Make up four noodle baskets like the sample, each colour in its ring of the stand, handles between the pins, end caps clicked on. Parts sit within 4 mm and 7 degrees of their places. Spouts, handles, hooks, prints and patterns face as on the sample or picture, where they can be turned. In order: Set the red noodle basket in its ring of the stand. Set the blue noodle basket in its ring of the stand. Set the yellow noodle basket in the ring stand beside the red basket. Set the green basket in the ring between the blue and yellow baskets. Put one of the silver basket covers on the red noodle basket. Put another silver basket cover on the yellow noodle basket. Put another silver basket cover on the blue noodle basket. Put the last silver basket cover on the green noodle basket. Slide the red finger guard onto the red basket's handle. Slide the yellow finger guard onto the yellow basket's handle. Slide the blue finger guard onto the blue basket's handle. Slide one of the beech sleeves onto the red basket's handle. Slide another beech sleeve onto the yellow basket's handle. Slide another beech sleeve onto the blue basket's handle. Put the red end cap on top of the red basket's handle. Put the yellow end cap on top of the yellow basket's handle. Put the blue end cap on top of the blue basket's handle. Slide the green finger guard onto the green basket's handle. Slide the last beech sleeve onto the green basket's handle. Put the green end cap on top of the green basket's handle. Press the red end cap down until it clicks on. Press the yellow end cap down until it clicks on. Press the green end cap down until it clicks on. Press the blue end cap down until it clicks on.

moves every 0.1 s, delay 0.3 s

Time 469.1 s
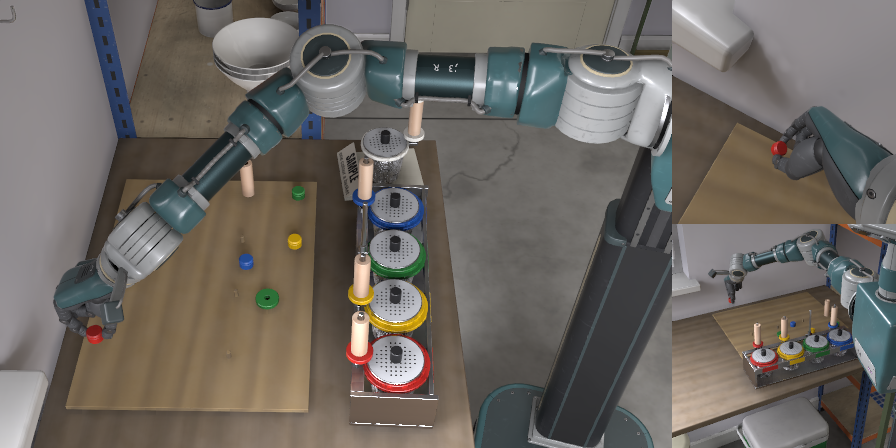C547 R417736421499600500400499508009t515530624i515563625m507544565r491540558l479540553e501658467

R559480493499470499500t502515495i502485495
R559481493500470499500r500502499l500501499
R559481493500469499500t502516495i502484495e518501529
R559481493500469499500e518502526
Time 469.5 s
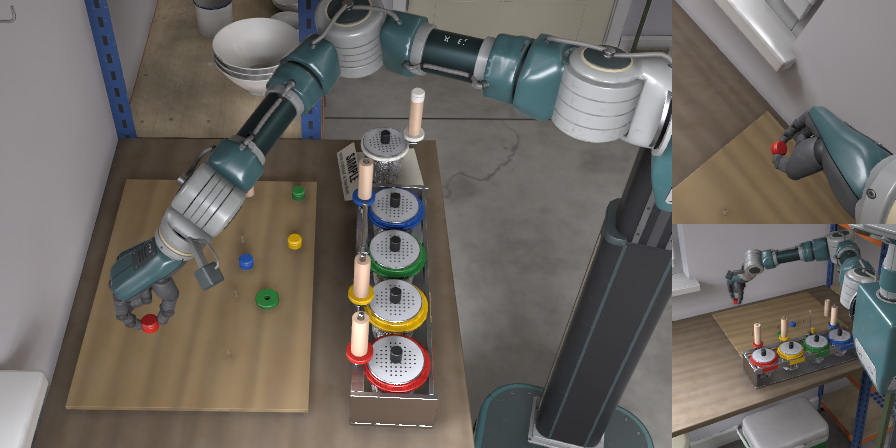C547 R442726418498600500407499464008t515531624i515563625m507545563r490541556l478541551e511659495

R559481492500470499500e517502523
R559481492500470499500
R559481493500470499500
R559481493500469498500
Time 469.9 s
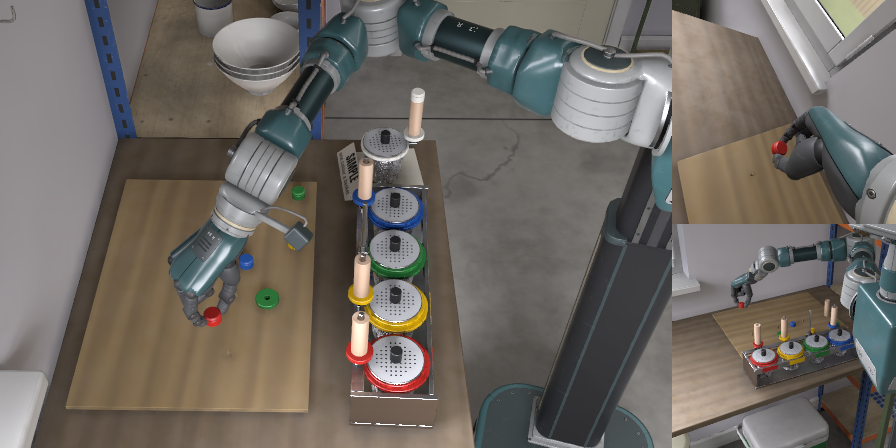C547 R465718415498600500429499430008t515531624i515563625m507545563r490543556l478542551e519659506

R559481493501469498500e508502509
R556482492501471499500
R551484493500474499500
R542487494500479499500
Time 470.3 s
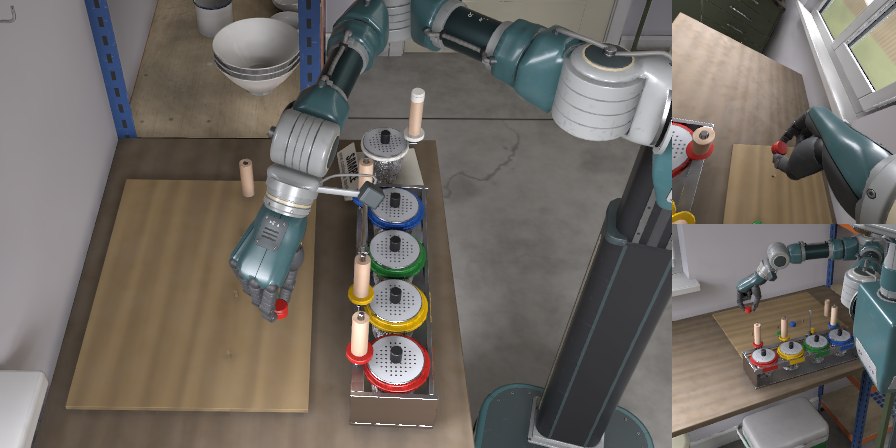C547 R488710412499600500463500407008t515531624i515563625m507545563r490543556l478542551e524658512

R528492496500485499500
R515496497500492499500t502513497i502486496
Rt501508499i501491498
R503499499500499499500t501506499i501493498
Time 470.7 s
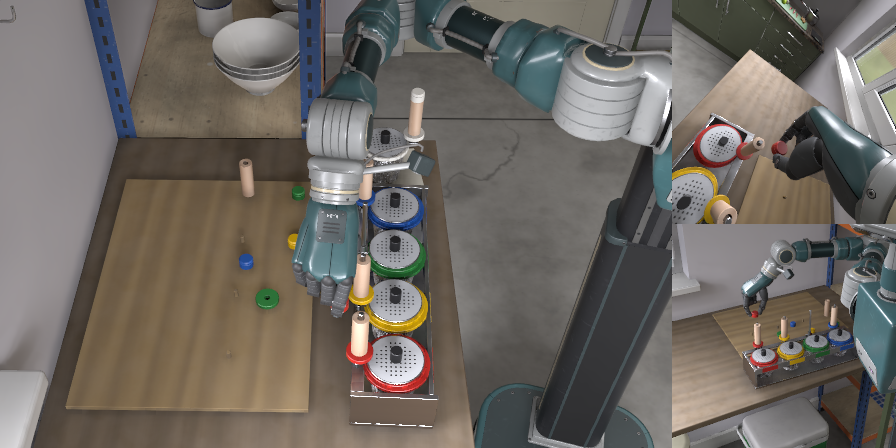C547 R504704409499600500492500400008t515531624i515563625m507545563r490543556l478542551e524659513

hold
hold
Rr500500501l500500501
hold
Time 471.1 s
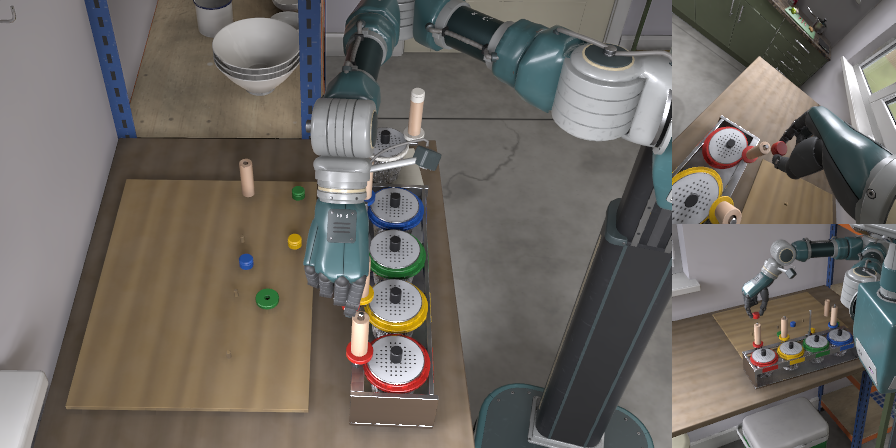C547 R505704409500600500495500400009t515530624i515563625m507545563r490543556l478542551e524659513

hold
hold
hold
R500501498
